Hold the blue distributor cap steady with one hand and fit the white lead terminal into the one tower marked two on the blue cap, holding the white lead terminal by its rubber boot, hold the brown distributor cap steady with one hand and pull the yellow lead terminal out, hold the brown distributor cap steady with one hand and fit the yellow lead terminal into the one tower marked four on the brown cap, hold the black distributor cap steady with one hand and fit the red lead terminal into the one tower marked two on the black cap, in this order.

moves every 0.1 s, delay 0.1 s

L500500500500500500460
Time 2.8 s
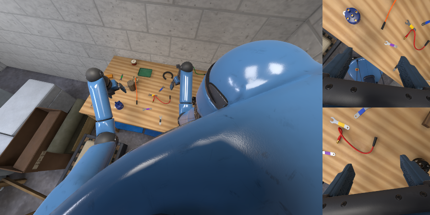C563 R532682386487598515589505545094e537652302 L428660353510597520594484532094e438634269

R494496502502497503500 L500500500499489498460
R483490504504491508500 L500500500497471494460
R477486505506488510500 L500499499496461492500
R476485506507487511500 L500499499496459491460
R475485506507487512500 L500500500496458491460
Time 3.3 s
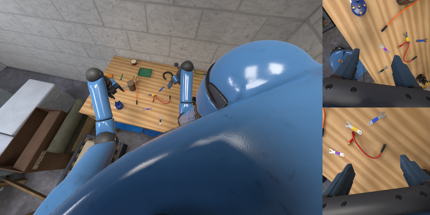C563 R526679387476595518583510555094e537652302 L428660353510598520575480563067e438634270

R475485506506487512500 L500500500496457492500
R475486505506487511500 L500500500496458492500
R476486505507487511500 L500500500496458491500
R476485505507487512500 L500500500496458491500
R476484505506487512500 L500499499496458491500
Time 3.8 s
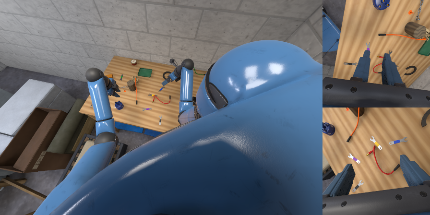C563 R511670391449584521561518577094e538651304 L427660353510597520494480598027e438634269

R476484504506487511500 L507502500496467494500
R476485504506487511500 L516506502496481498500
R476485504507487512500 L523509504495491501500
R477484504507487512500 L524509505495494501500
R477484504506487512500 L524509504496494501500
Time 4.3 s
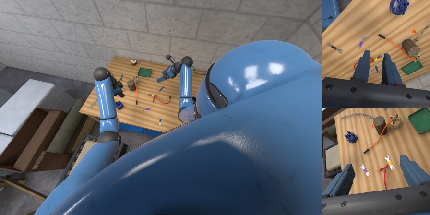C563 R499663393430570515538518591094e538649309 L434662354507598517453489588027e441634271

R477484504506487511500 L524509503496493501500
R477485503506487511500 L523509504496493501500
R477484503507487512500 L523508504496494501500
R477484503507487512500 L523509503495494501500
R478484503506487511500 L524509503495493501500
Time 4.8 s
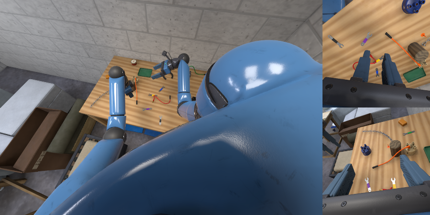C563 R485653395413550502508511599094e537646317 L448668356503600508442495581027e448631274

R478484503506488511500 L524508504496493501500
R478484502506488511500 L524509504496493501500
R484488501505491508500 L518506503497495501500
R493495501502496504500
R499499500
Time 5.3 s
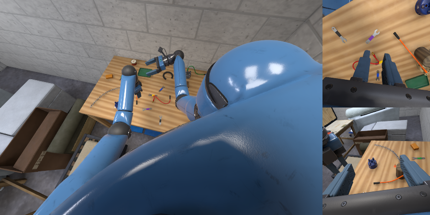C564 R475646396407535488487500599094e534641325 L459673358501600501433500574027e454627278

R500499499500500500500
L500500499
hold
B500500499
B498500494
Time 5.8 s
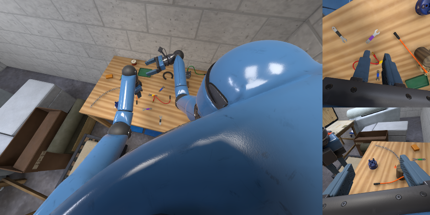C563 R474646397407534487486500599094e534641326 L459673358501600501433500574027e454627279

B496500485
B494500474
B491500464
B488500454
L502499499500500500500 B486500446
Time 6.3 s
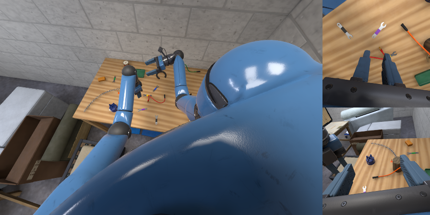C564 R475646396407534487486500599094e532641326 L459673358501600501433500574027e453627278

B485500439
B483501433
L500499499 B482501428
B481501424
B481501422
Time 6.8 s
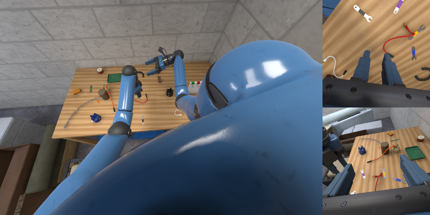C564 R475646396407534487486500599094e530641327 L459673358501600501433500574027e452627277

B480501421
B481501422
B481501424
B482501428
B483501433
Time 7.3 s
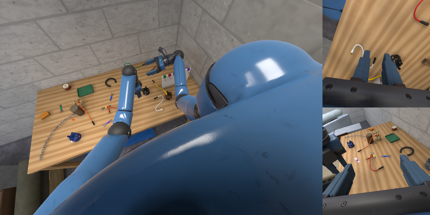C564 R474646396407534487486500599094e530641327 L459673358501600501433500574027e451627278

B485500439
B487500446
B489500455
B491500465
B494500475
